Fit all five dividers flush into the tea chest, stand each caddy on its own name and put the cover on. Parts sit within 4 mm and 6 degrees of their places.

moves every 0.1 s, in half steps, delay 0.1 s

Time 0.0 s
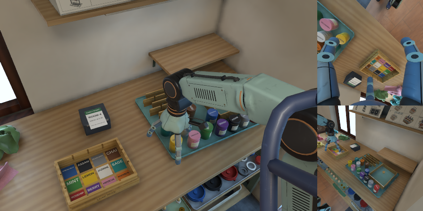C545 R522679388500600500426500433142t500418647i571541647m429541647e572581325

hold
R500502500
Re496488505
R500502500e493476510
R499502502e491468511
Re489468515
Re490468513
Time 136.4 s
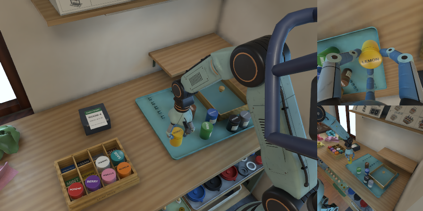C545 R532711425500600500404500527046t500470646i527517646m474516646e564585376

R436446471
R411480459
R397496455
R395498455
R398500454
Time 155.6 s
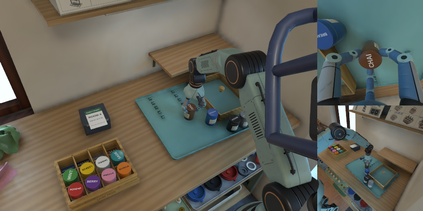C545 R553726474500600500404500527046t500470646i527515646m472516646e572612405

R500442500
R498418499
R488404492
R475412482
R447444463
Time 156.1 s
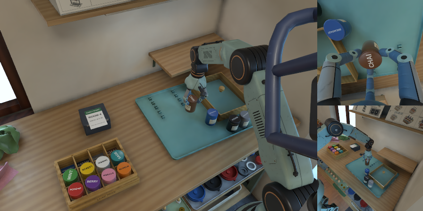C545 R552709474500600500404500527046t500470646i527516646m472516646e573604400

R421478447498498499500
R407494438498496499500
R405498437
R409500439499498502500
R407500438499496502500
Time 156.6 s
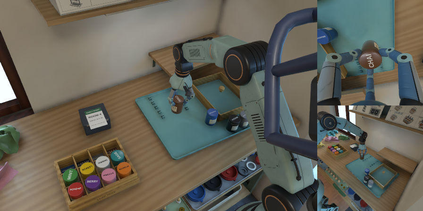C545 R532701460501600500403501525046t500470646i527516646m472516646e564597390

R407500438
R405500437497496501500
R409500439
R409500439499498502500
R407498438500496500500
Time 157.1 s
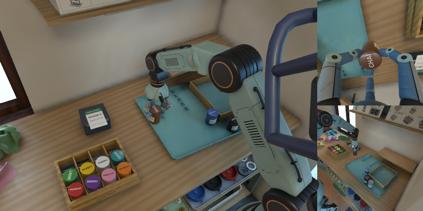C545 R504702441500600499402500522046t500470646i527516646m472516646e551597381

R408498436
R407500438499498502500
R407500438499498502500
R411500440499496502500
R417500445
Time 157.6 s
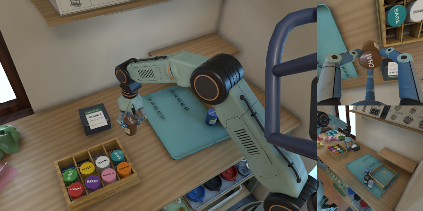C545 R481702426501600500402501520046t500470646i527516646m472516646e541601375

R431502453
R448506465
R470512480
R486514492
R496510498
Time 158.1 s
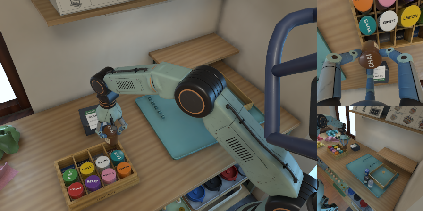C545 R465703415500600500402500518046t500470646i527516646m472516646e532607371

R500504500
hold
hold
R503506499
R503516497
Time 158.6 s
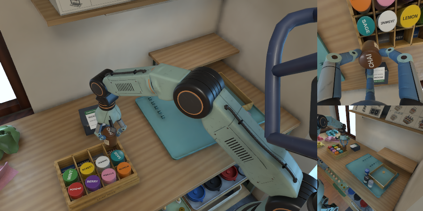C545 R465705414500600499402500518046t500470646i527516646m472516646e532607371

R503528499
R500534500
R500536500
R500536500
R500550500t500529486i463480477m537477476
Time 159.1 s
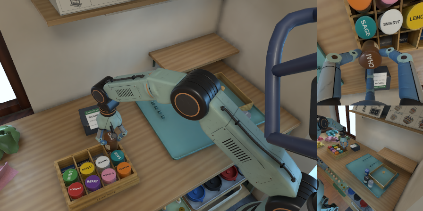C545 R465714414500600499402500518046t500470646i527516646m472516646e530611372

R500564500
R500552500
R500532500
R500512500
hold
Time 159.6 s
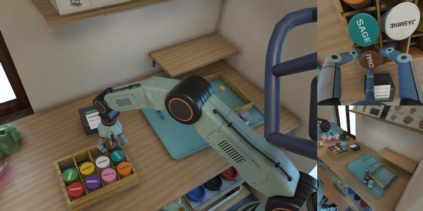C545 R465725414500600499402500518046t500470646i526516646m472516646e528616374

R500504500
hold
Rt500523491i471484485m530483484
Rt500508498i489494497m511494497
R500502500t500499500i501500500m499500500
Rt500497500i502501500m497501500
R500500500t500495500i504502500m496502500
R500490500t500492500i507504500m494503500
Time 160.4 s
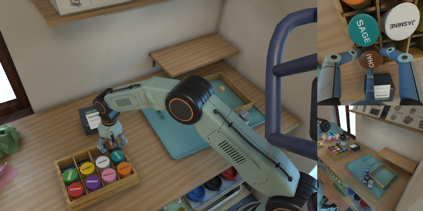C545 R465725414500600500402500518052t500467646i529517647m470517646e528616374

R504476502i507504500m495503500
R521460507500498500500i504502500m497502500
R542452515
R571466523501498498500
R593484531501498498500
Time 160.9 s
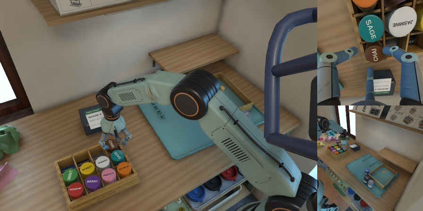C545 R469717416499600500402500518065t500460646i535520647m465520646e532610374

R601496533500496500500
R603498534500494500500
R603500534499494497500
R601500533499494497500
R602500536501494498500
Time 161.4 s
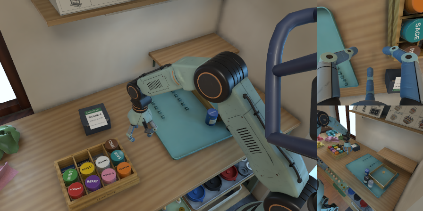C545 R499715425500600500401500513065t500460646i535520647m465520646e548596378

R601500535500496500500
R601500533500496500500
R603502534501494498500
R600500532501494498500
R601500533501494498500
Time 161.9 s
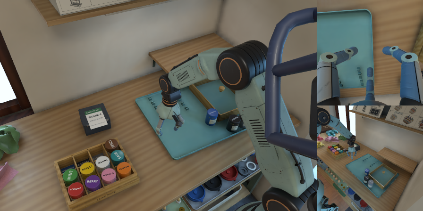C545 R527715435499600500400499508065t500460646i535520647m465520646e562591382

R601500533499494497500
R601500535499496497500
R601500535501496498500
R601500533501494498500
R601500533501494498500
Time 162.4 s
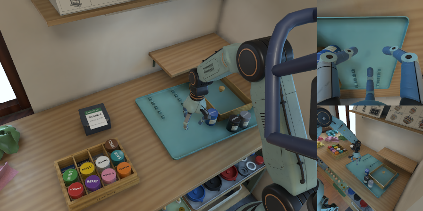C545 R554715444500600500400500503065t500460646i535520647m465520646e575589387

R599500534501496498500
R601500535501496498500
R601502533500494500500
R601500533500494500500
R603500534501494498500
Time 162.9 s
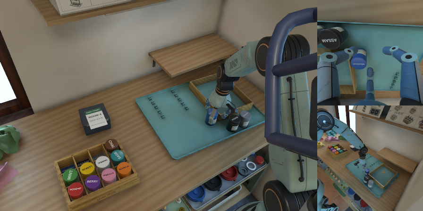C545 R579715453499600499400499498065t500460646i535520647m465520646e585591391

R601500533501494498500
R601500535501496498500
R597500533501496498500
R588502529501496498500
R569510523
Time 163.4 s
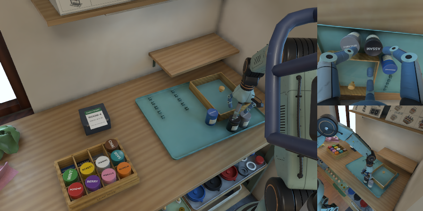C545 R607715462499600500400499493065t500460646i535520647m465520646e599595397

R552518517
R526522510
R509518504
R500510500
hold
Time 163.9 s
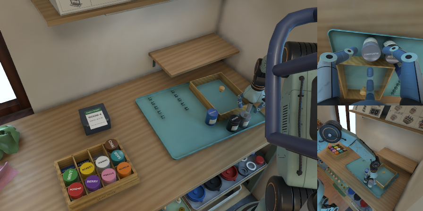C545 R618720466500600500400500492065t500460646i535520647m465520646e605600401

R500500500
hold
R500502500t500504500i496497500m504498500
R498508499
R497514497t500504500i496498500m504498500
R497522497t500504500i495498500m504498500
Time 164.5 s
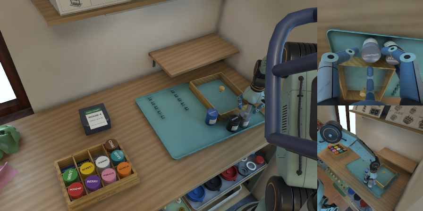C545 R618721466500600500400500492058t500463646i532518647m468519646e605601401

R498526499t500504500i495498500m504498500
R500522500t500504500i496497500m504497500
R500512500t500499500i499499500m504497500
R500506500t500500501i498499499m501499499
Rt500512497i484491494m515492495
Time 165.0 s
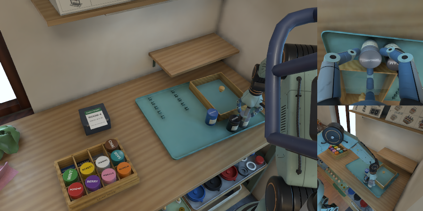C545 R618726465500600500400500492051t500466646i529517647m471516647e605603403

Rt500525491i470483485m528484486
Rt500532485i462479476m537479477
hold
Rt500529486i464479477
Rm536480478
Ri464478477
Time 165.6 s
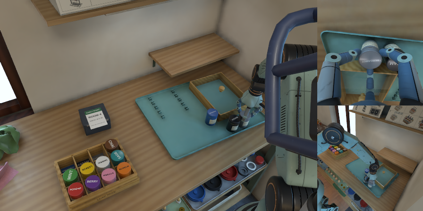C545 R618726465500600500400500492046t500469646i527516646m473516646e605603403

R500498500
R500486500
R500470500
R500442500
R498420499
R489408495
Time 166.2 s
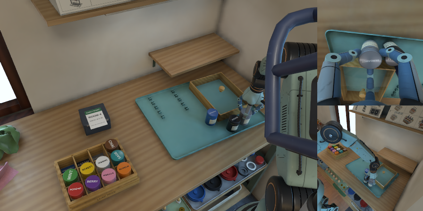C545 R618717466500600500400500492046t500469646i527516646m473516646e604597398

R472414489
R439442479
R411474468500502500500
R398494464500504500500
R396498464497506501500
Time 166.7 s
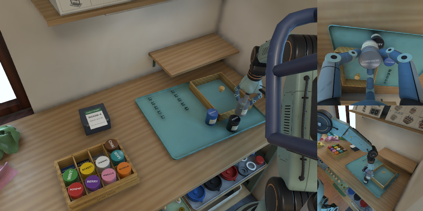C545 R603702460500600501400500493046t500469646i527516646m473516646e595587388

R398500464499508502500
R396500464499508502500
R398500464499506502500
R395500465499506502500
R398500464499506502500
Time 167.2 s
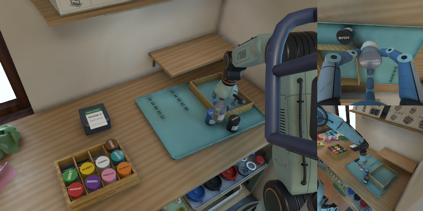C545 R574702450500600500400500500046t500469646i527516646m473516646e583583382

R398500464499506502500
R398498464499508502500
R396498464499508502500
R396500464499506502500
R396500464499506502500
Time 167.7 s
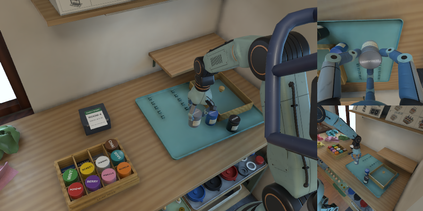C545 R549702441500600500400500506046t500469646i527516646m473516646e574583378

R398500464499508502500
R399498465499508502500
R398498464500506500500
R398500464500506500500
R396500464499506502500
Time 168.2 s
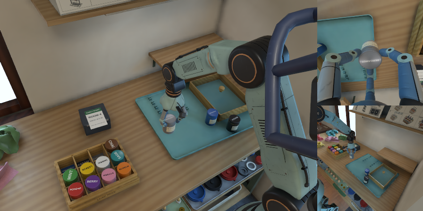C545 R521701431501600500401501513046t500469646i527516646m473516646e561586375

R396500464499506502500
R398498464499508502500
R398500464499508502500
R396500464499506502500
R398500464499506502500
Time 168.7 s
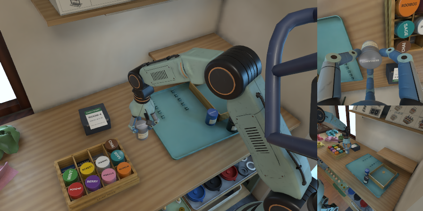C545 R492702421501600500402501520046t500469646i527516646m473516646e548592372

R398498464499506502500
R399498465499506502500
R399500465499506502500
R407500469
R424502474502502501500
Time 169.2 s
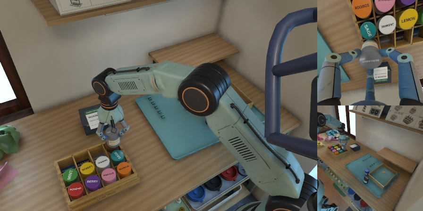C545 R462702410501600499403501525046t500469646i527516646m473516646e530608369

R443506481
R466512487499502502500
R485516495
R496510500
hold
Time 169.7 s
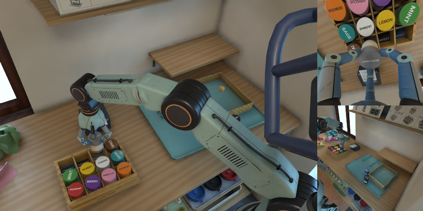C545 R451704406500600499404501527046t500469646i527516646m473516646e525615368

hold
hold
R500508500
R500518500502498501500
R500530500
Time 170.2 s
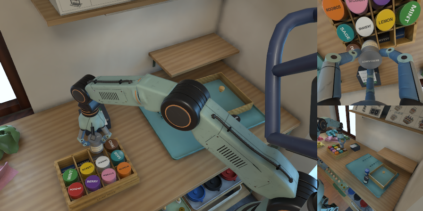C545 R451706406500600500404500527046t500469646i527516646m473516646e525615368

R500534500
R500536500
R500536500
R500550500
R500564500
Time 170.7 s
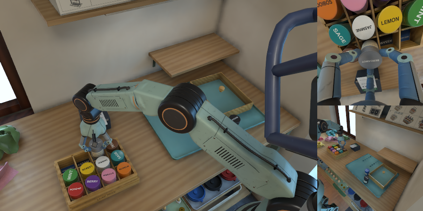C545 R451717406500600500403500526046t500469646i527516646m473516646e522620369

R500554500
R500532500
R500512500
hold
hold
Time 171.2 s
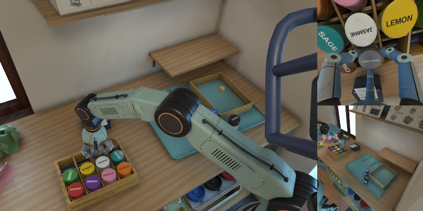C545 R451725406500600500403500526046t500469646i527516646m473516646e521624370

Rt500515495i480489492m520489492
R500500500t500501500i499500500m501500500
Rt500498500i502501500m498501500
R500500500t500496500i503502500m497502500
R500490500t500493500i506503500m494503500
R504476502t500492500i507504500m493504500
R519460506t500495500i505502500m495502500
R540452514i502501500
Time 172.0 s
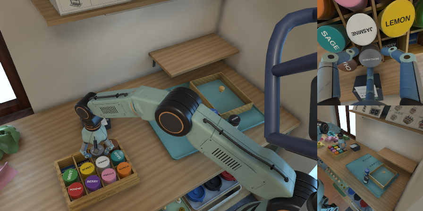C545 R452723407500600500403500526061t500461646i533519646m467519646e522622369

R569464523
R590484530
R601496533
R603498534
R601500535
